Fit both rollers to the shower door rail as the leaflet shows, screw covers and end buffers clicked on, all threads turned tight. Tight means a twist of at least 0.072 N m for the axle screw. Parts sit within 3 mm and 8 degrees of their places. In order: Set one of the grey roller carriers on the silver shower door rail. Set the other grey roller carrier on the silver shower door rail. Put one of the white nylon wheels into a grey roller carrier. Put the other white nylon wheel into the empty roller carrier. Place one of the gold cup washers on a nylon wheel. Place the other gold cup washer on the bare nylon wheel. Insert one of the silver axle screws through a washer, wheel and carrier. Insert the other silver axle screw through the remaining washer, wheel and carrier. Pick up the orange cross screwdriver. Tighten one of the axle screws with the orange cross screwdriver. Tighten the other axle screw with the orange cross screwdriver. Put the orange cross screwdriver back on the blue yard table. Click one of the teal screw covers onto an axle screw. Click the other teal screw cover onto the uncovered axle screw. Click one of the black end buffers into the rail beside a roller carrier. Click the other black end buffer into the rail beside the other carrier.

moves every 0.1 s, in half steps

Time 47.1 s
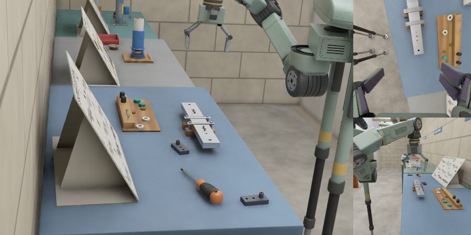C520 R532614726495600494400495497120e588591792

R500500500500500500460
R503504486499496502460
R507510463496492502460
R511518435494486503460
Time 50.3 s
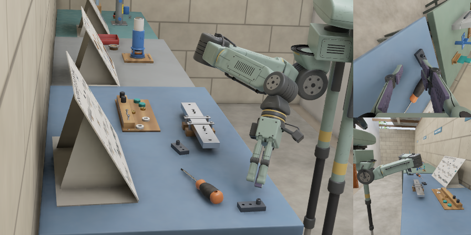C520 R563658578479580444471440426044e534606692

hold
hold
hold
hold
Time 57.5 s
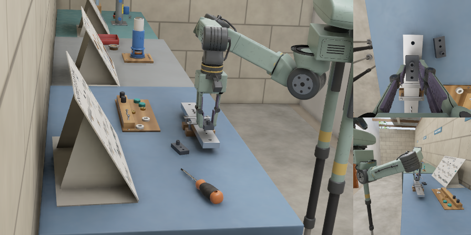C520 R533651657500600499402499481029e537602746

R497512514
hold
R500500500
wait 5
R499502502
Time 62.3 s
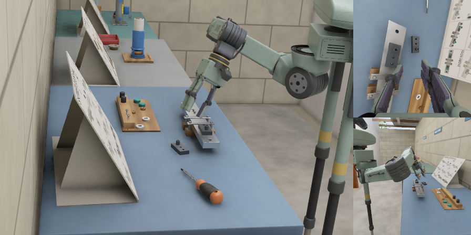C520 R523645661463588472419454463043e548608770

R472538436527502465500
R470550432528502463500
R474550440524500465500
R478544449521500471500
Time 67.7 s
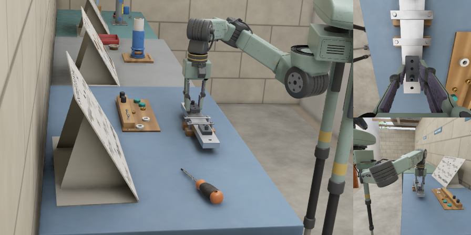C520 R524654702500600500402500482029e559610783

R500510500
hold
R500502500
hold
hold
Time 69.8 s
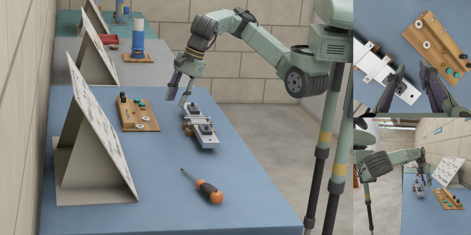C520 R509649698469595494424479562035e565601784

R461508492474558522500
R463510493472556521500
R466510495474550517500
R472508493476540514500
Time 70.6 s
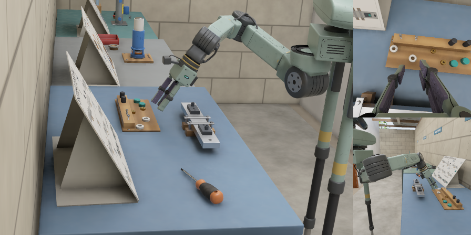C520 R497653696446584490475496597035e565604785

R488516498487516506500
R492518498494510503500
R497516498497504501500
hold
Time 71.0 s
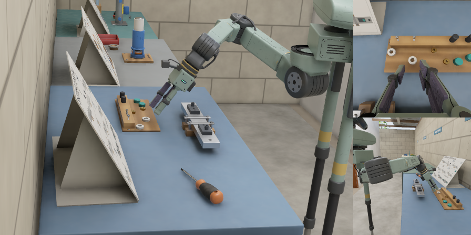C520 R496657695444582490482500598035e564607786

hold
hold
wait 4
R493502501501500489500
R487504499504500477500
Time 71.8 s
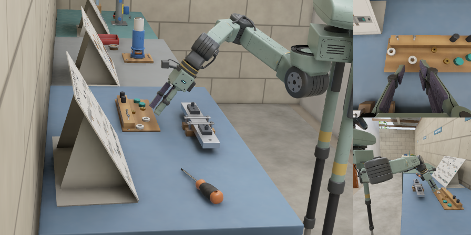C520 R496657695444583490482500598035e563607785

R479506497506500465500
R475508495509502457500
R475508495508500458500
R480506495507500463500
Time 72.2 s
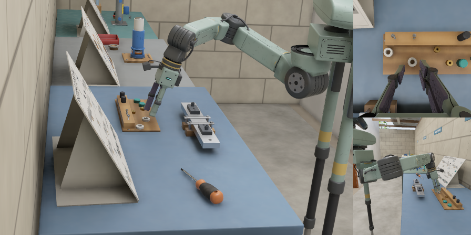C520 R491658694472596495482500598035e554606776

R485506498506500469500
R488506498505500475500
R489506499504500481500
R489508499503500483500
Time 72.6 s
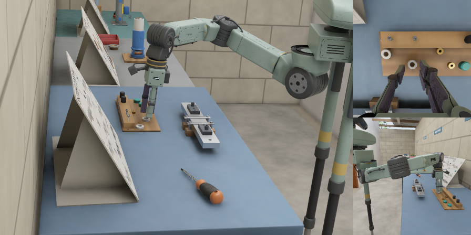C520 R488659694491600498482500598035e547606768

R491510500503500486500
R494514499502500488500
R496516500
R497518501501500498500
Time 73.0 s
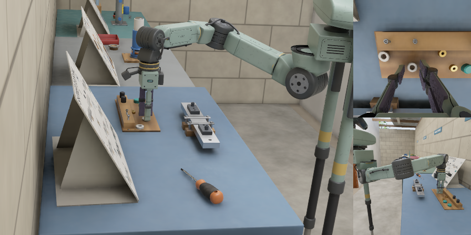C520 R486662694500600500482500598035e544608764

R500512500
hold
hold
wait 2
R500500500500500500464
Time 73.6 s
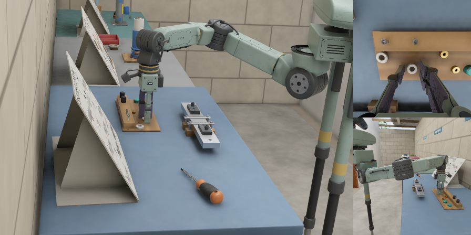C520 R486664694500600500482500598035e543609764

hold
hold
hold
hold
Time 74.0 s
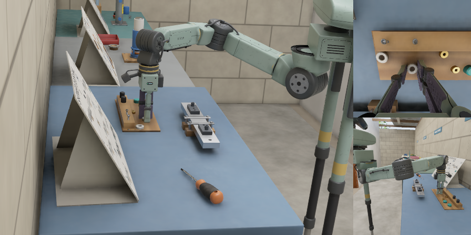C520 R486664694500600500482500598025e543609764

hold
hold
hold
R503488502
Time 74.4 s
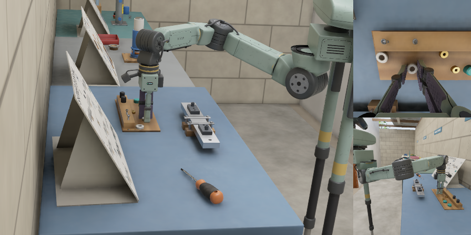C520 R486664694500600500482500598024e543609764

R511468504
R534452510
R564448520
R587454529
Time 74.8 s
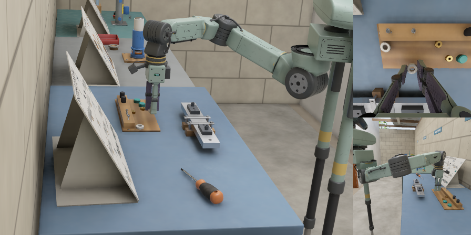C520 R493655696499600500482500598024e548604768

R601458532
R598466530
R585476528e549492544
R571484524
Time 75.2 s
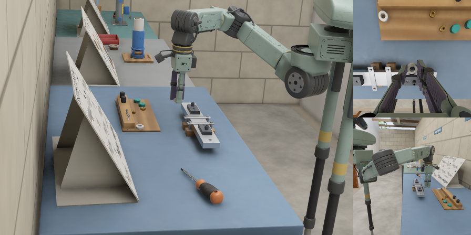C520 R513648702499600500482500598024e560600779

R562490521
R545500514
R528510507
R514512503
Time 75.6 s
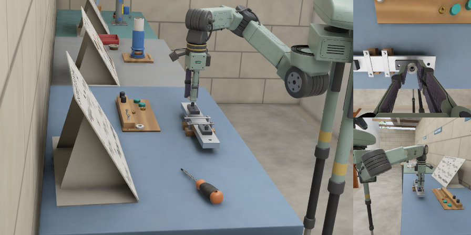C520 R523648706499600500482500598024e566600784

hold
hold
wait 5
R500502500
R501504498
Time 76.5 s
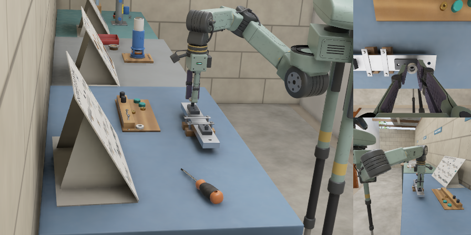C520 R524649706500600500482500598024e567600785

R499506497
R499508497
R500510500
R502510501
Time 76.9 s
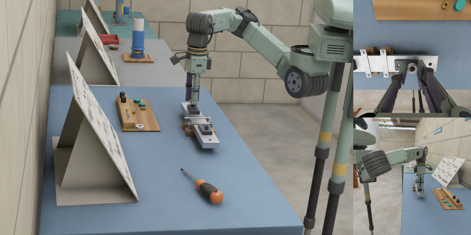C520 R524650705500600500482500598024e566601785

R500510500
R500508500
R500508500
R500508500
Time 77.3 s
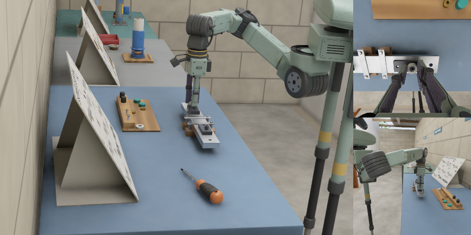C520 R524652706500600500482500598024e566601785

R500508500
hold
hold
R500502500500500500510
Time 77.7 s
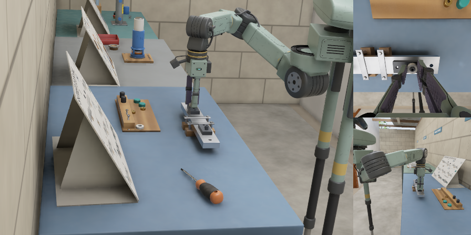C520 R524653706500600500482500598024e566602785

hold
hold
hold
R498498499
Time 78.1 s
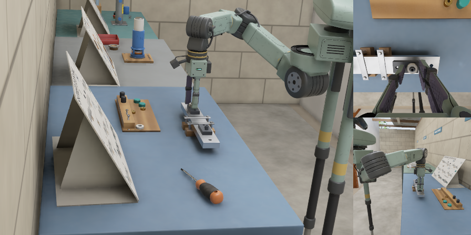C520 R524653706500600500482500598034e566602785

R498482499
R495464497499502502500
R480462482496508511500
R460472466493516521503
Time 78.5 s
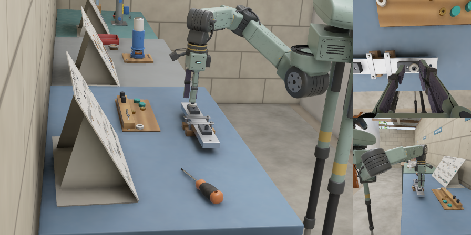C520 R521647703494600498486501599034e566599784

R435490445487524534500e472510484
R417504432483528543500e458532481
R414516428478528543500e462528481
R421520432477526540500e471516481
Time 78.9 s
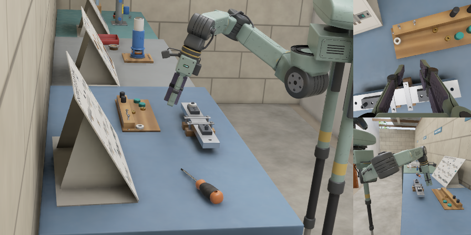C520 R504648689466594490504512599037e559602780

R436520443479522534500e477514484
R448522454481518529500e479518488
R458524465484514523500
R467526470487510518500
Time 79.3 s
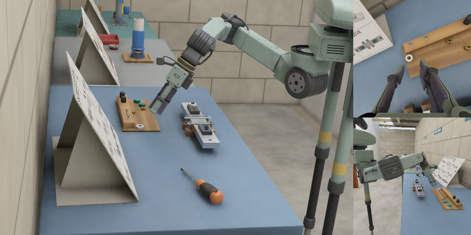C520 R495652681449585485512525596037e554605776

R479526481491506511500
R491524492494502506500
R498516499
hold
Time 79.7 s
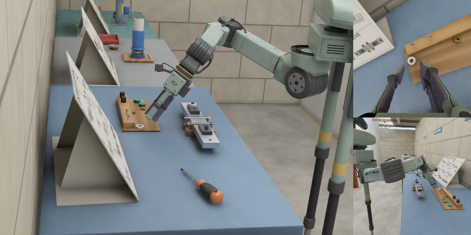C520 R492657678444581482513530595037e552608776

hold
hold
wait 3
R494502499506500490500
R489504496510498478500
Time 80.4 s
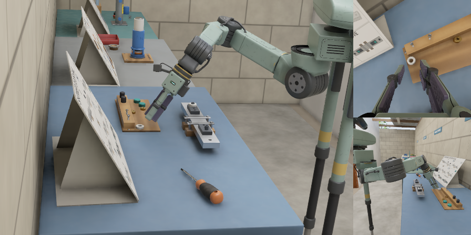C520 R491657678448584484514526595037e552608775

R482506495514494467500
R481506494516492459500
R482506492515494458500
R485508494513494461500
